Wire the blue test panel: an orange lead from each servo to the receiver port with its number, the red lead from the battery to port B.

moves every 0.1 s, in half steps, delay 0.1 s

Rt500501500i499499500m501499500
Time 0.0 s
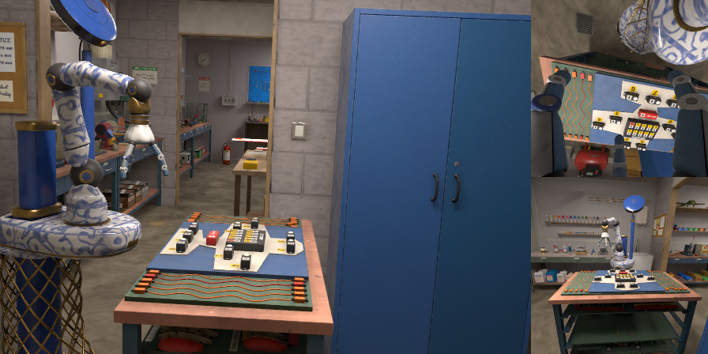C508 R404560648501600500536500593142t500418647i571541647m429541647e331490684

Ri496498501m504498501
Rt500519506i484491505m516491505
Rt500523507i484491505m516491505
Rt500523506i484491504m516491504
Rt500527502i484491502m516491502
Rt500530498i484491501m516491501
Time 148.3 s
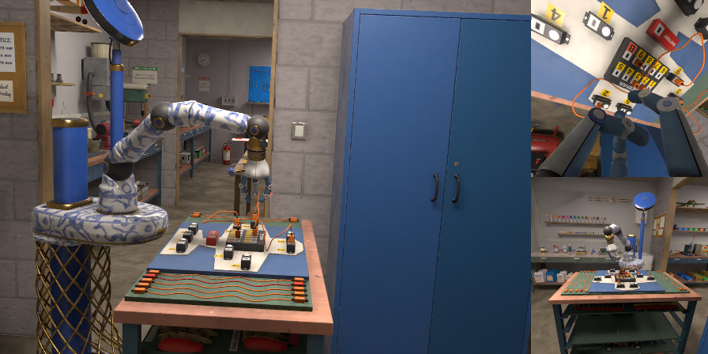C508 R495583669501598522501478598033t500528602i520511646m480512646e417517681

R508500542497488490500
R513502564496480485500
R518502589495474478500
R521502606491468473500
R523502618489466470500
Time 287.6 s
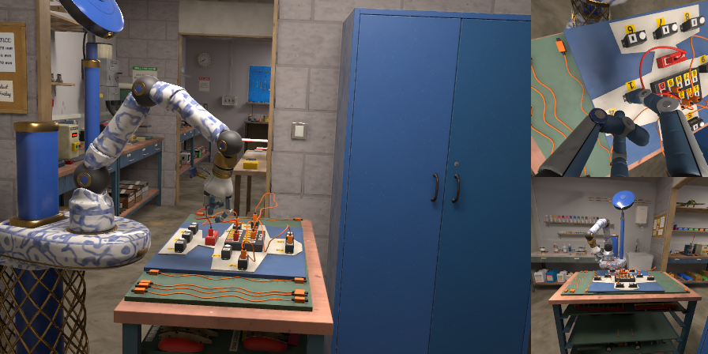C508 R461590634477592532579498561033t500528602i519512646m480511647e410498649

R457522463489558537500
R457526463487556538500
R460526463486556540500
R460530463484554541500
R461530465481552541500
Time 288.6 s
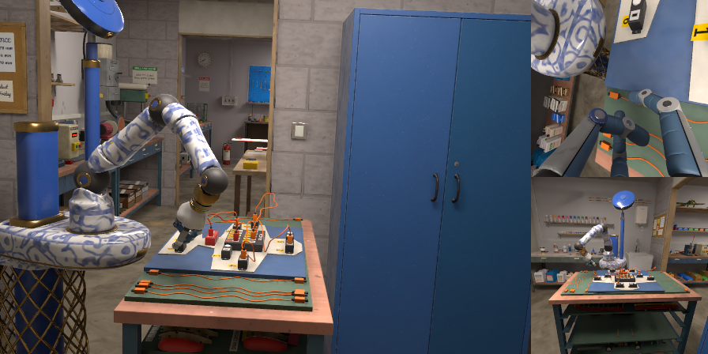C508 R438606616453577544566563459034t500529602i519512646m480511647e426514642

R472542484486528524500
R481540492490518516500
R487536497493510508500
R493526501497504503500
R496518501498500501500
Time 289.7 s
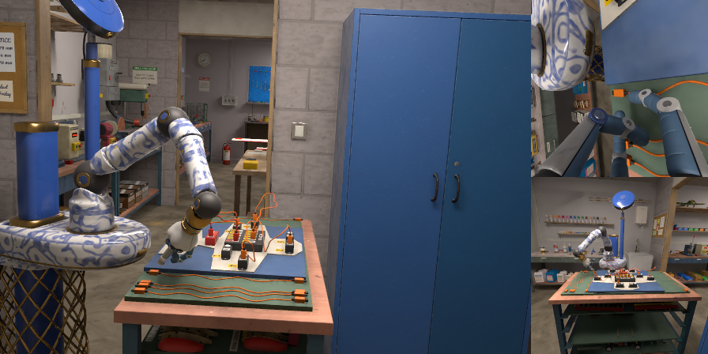C508 R433617614450574545549567445033t500528602i519512646m480511647e431521641

R466530512
R468532511
R478528508
R488522504
R497518503e509512505
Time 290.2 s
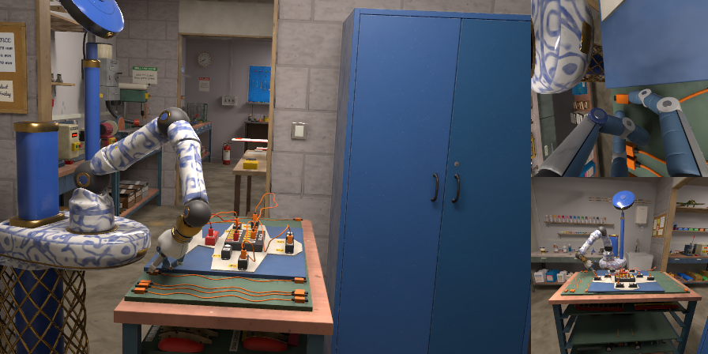C508 R425624616450574545549567445034t500529602i519512646m480511647e432521640

R498514501
R500508500
hold
R500500500
hold
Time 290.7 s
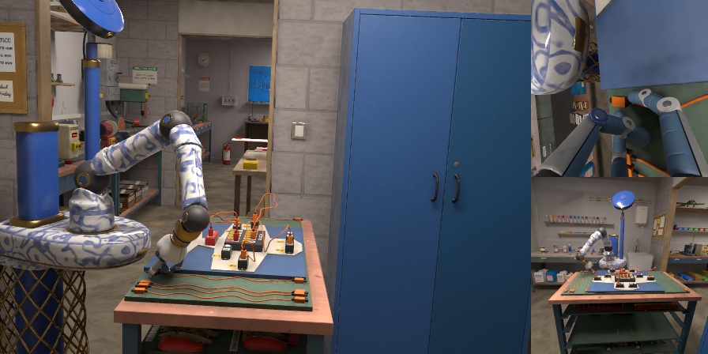C508 R425627616450574545549567445034t500529602i519512646m480511647e433523641

hold
R500502500
R500504500
R500506500
R498498501i501502501
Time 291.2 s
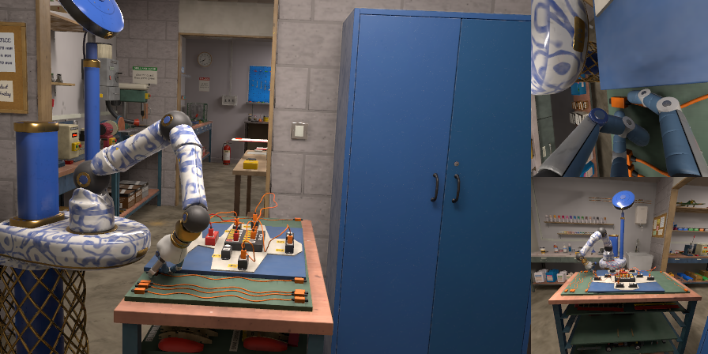C508 R425628617450574545549567445033t500529602i519510646m480511647e433524641

Ri502504502
hold
hold
Ri503502501
hold
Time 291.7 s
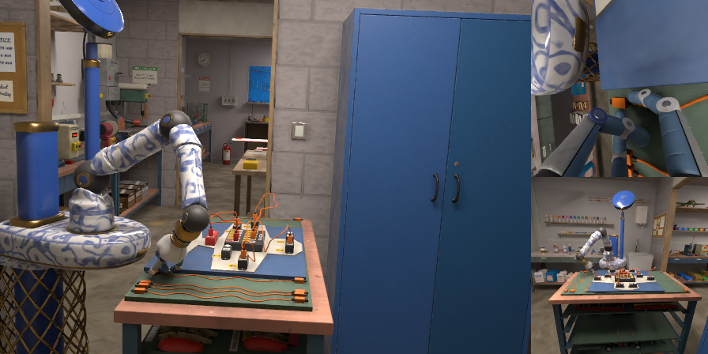C508 R425627617450574545549567445033t500528602i519511647m480511647e433523641

R500500497i504503501
R500500490
R497502484
R499502480i501503501
R500502477497500500500i498504500
R498502476i495505500
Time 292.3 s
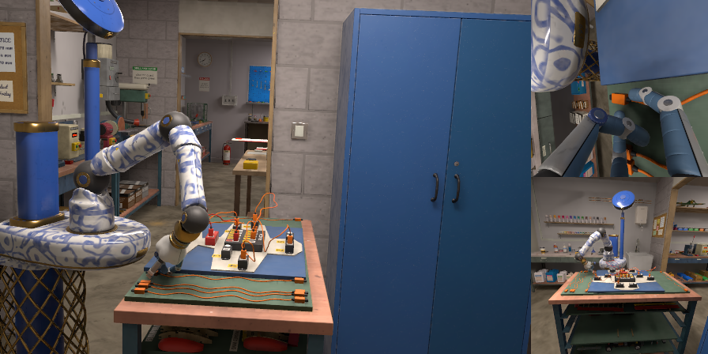C508 R425627614450574545549567445035t500529602i523510647m480511647e433524639

R498500476i493506499
R498500476i492507500
R499500480i494507500
R500494484i499505501
R504490489500498500500i505503502
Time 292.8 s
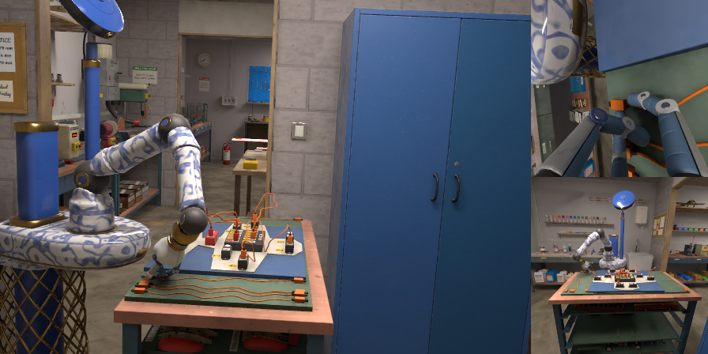C508 R424627608450574544549567444031t500529602i514513646m480511647e433526636

R506484495500492500500i511499502
R508482501500478500500i506496501
R512484506501456502500i502496499
R515488509505440503500
R518490509509434508500e516506551
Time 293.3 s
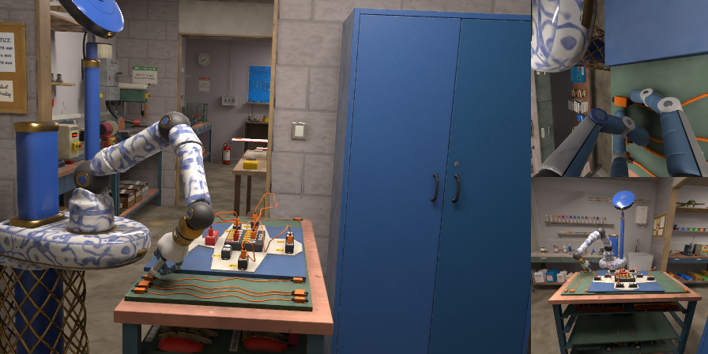C508 R426623607441574532560567457035t500529602i521513647m480511647e434524641

R516492507510438512500i499499500
R512492506511446514500
R508494504509462511500
R503498503505482506500
hold
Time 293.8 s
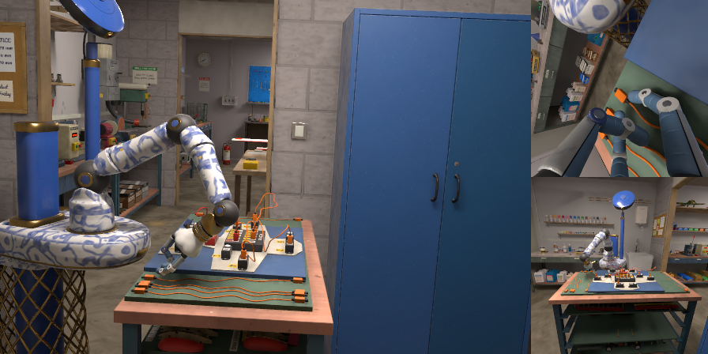C508 R429621608425566508565575492034t500529602i520511647m480511647e437526649

hold
hold
R485510497499494498500
R471520495499490498500
R469524497499490498500
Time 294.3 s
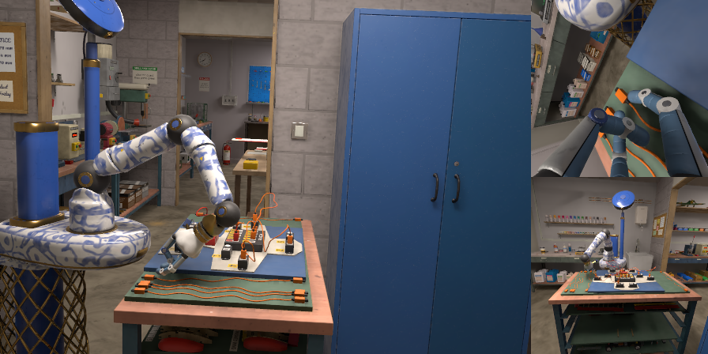C508 R428622608424565505565576495034t500529602i520511647m480511647e437526650

R476524496500494500500
R485520497500496500500
R489514499
hold
hold
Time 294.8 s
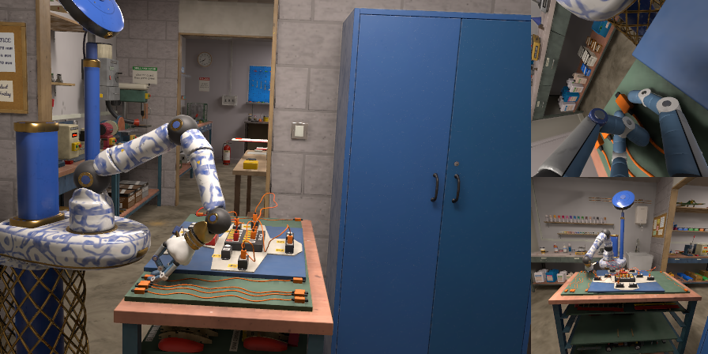C508 R422628607424565501565576499033t500529602i520510647m481511646e437527651

Ri500502500m499502500
Ri501503500
Ri501504500m499504501
R500502500
R500504500i501505501m498505502
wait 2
Ri493497501m507497501
R500504500
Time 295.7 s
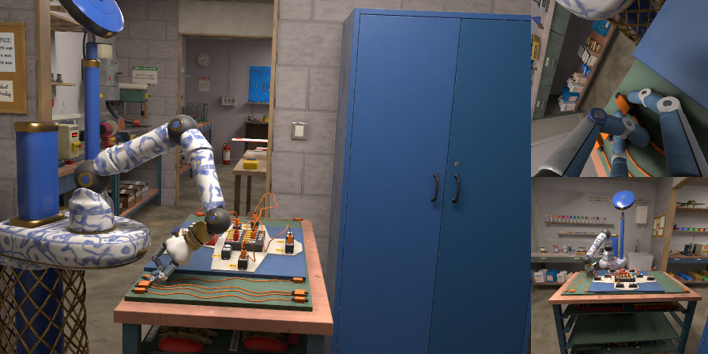C508 R422628607425566501566575498032t500529602i519510646m481510647e437527651

R500504500
Ri499500501m501500501
Ri500502502m500502502
hold
Ri500502502m500502502
Ri501503502m499502502
Ri502503502
Ri503504502m498503503
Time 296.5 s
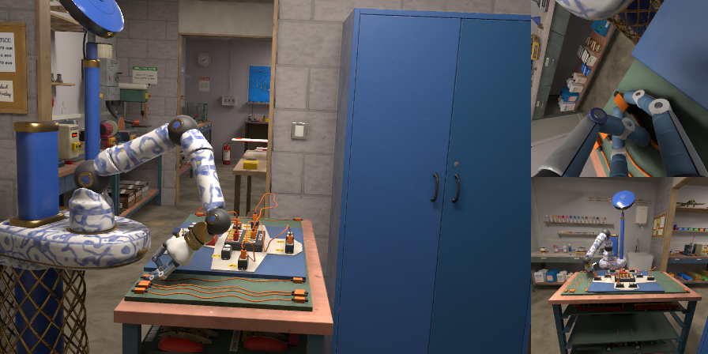C508 R423628607425566501566575498025t500529602i515507649m485506649e437527651

Ri504504502m497503503
Ri505504502m496504503
Ri506504502m495504503
Ri493498497m507499496
Ri484494492m512496494
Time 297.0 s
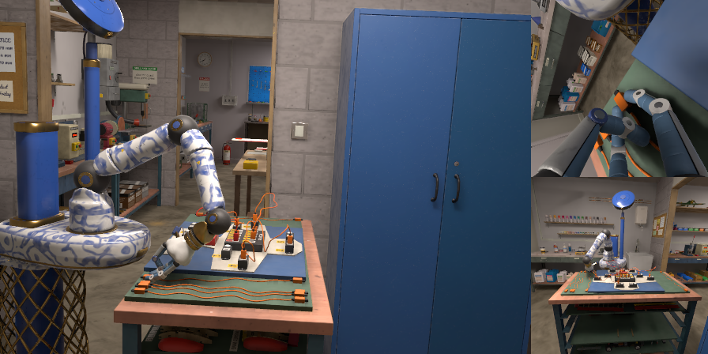C508 R423628607425566501566575498026t500529602i517507649m485505651e437527651

hold
Ri486496494m510498496
Ri489498495m511500496
Ri489499496m512500496
hold
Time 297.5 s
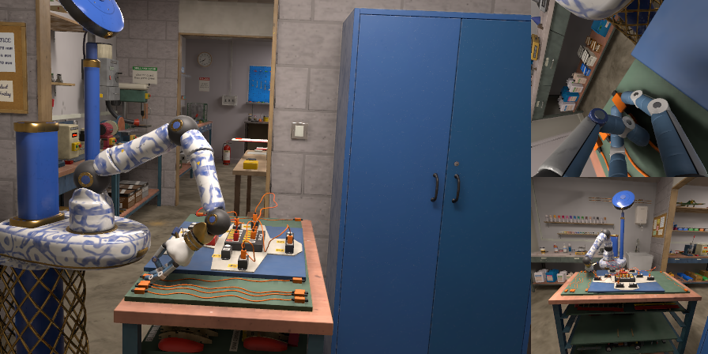C508 R422628607425566501566575498022t500529602i513504647m485503649e437527650

hold
hold
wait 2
Rt500500499i485495492m513497494
hold
Rt500500501
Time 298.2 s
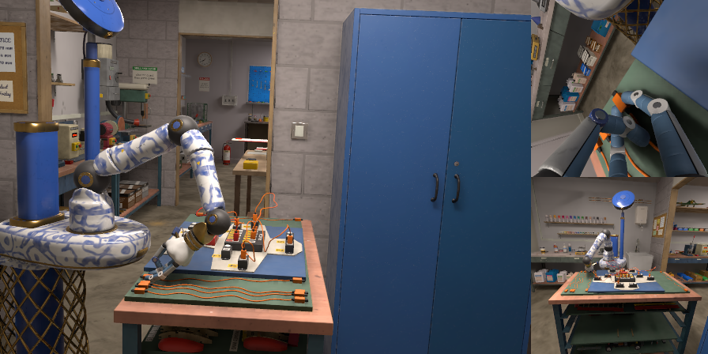C508 R422628607425566501566575498022t500529602i513504647m485503649e437527650

Rt500500501i486497493
Ri486498494m514499494
hold
Rt500499498
hold
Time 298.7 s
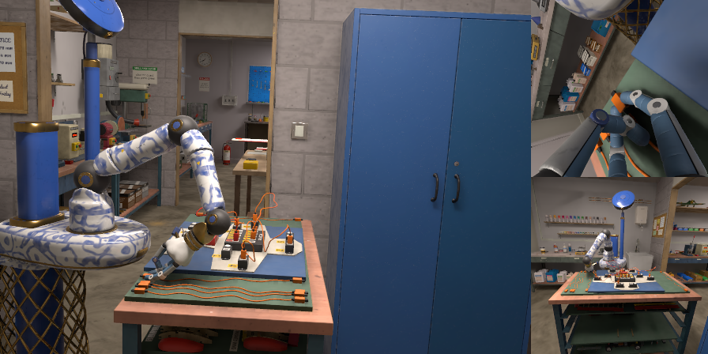C508 R422628607425566501566575498022t500529602i513503647m485502649e437527650

hold
hold
R500496500
R500490500
R500476500
R501464502497502500500
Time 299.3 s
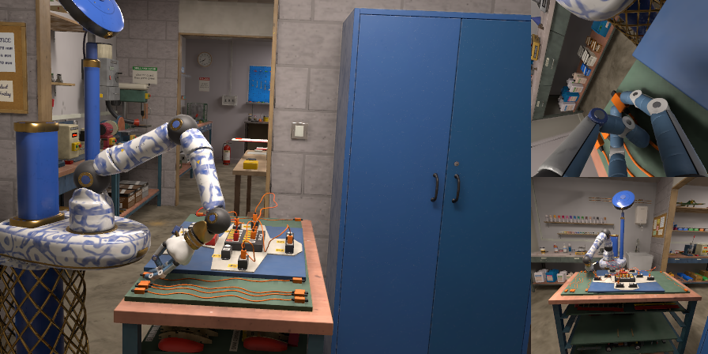C508 R423627607425566501566575498021t500528600i513503647m485502649e437527651

R503446507493504498500
R510430515486506496500e469452535
R518418529478508492500e459444551
R528414544470512488500e451440560
R538416559463516483500e443440567
